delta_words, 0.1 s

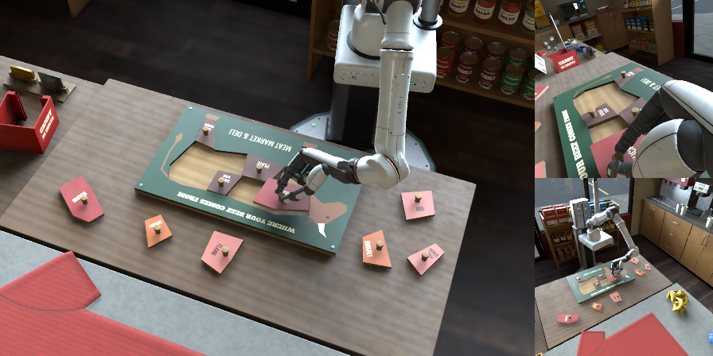R 53 1416 1097, -69 67 -28, -39 -1 92, 3, tips 22 48 177, 23 81 178, 9 64 89, -15 61 79, -31 59 72. Base. Camera 1487, 1 78 63, 100 -1 0

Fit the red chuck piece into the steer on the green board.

R down 1 tipaway 0 close 3t502514496i502486495m500499500r500500500l501500500 B500500500
